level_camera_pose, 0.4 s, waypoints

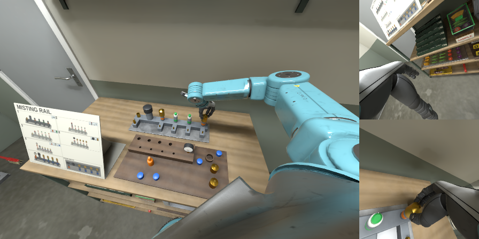R 143 467 487, -1 100 0, 84 0 55, 25, tips 15 26 124, 24 66 125, 6 66 125. L -398 683 -189, 0 100 0, 50 0 -87, 96, tips 15 12 123, 21 -106 124, 4 -106 125. Base. Head -30 46. Camera 1437, 0 71 70, 100 0 0
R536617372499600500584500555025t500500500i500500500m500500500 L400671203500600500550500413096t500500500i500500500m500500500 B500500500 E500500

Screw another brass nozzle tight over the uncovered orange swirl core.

R536617372500600500594500465010t503522494i498489497m500490496 L401671203 B501500500
